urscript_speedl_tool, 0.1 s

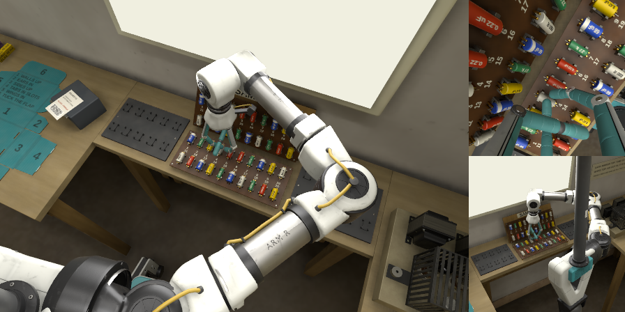R -52 832 473, 0 100 0, -40 0 -92, 35, tips 0 53 154, 11 5 200, -6 3 200. Base. Camera 873, -2 88 47, 100 2 0

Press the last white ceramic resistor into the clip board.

speedl(in_tool([0.005, -0.004, 0.050, 0.00, 0.00, 0.00]), a=5)
rq_move(209)
set_thumb([0.000, 0.000, 0.000])
set_index([0.000, 0.000, 0.000])
set_middle([0.000, 0.000, 0.000])
set_base([0.000, 0.000, 0.00])
